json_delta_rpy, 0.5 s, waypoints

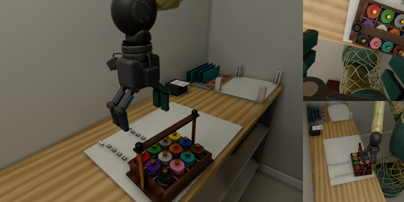R 507 269 1159, 0 1 -100, 4 -100 -1, 112. Base. Camera 187 482 1390, 71 -54 -44, -63 -78 -6

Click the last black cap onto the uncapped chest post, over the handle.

{"done": true}
